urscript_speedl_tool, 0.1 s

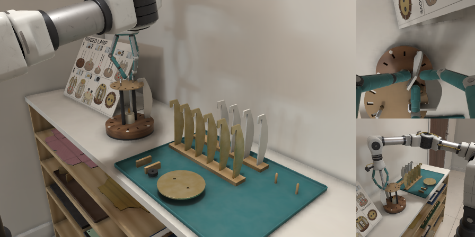R -175 292 1084, 0 100 0, 100 0 7, 17, tips 0 -15 199, 13 7 200, -13 7 199. Base. Camera 478, 0 39 92, 100 1 0

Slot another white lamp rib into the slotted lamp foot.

speedl(in_tool([-0.022, 0.021, -0.068, 0.01, 0.00, 0.05]), a=5)
rq_move(231)
set_thumb([0.000, 0.000, 0.000])
set_index([0.000, 0.010, -0.002])
set_middle([0.000, 0.000, 0.000])
set_base([0.000, 0.000, 0.00])
